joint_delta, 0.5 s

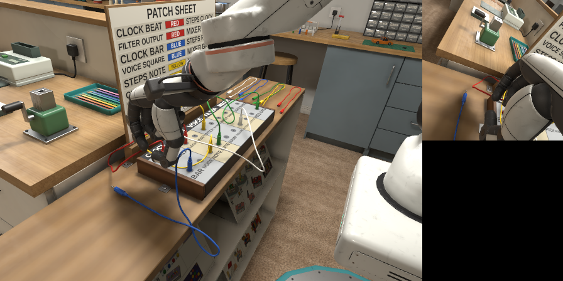R joints -36 5 127 -75 39 95, 547 231 106, 11 5 -99, 95 -29 9, 9, tips 24 45 154, 25 89 156, 9 62 106, -14 57 94, -30 55 85. Torso joints 459. Base. Camera 234 579 421, 40 -76 -51, -87 -50 6

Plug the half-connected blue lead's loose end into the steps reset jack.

R457560434519650622501t500500500i500499501m500500500r500500500l500500500
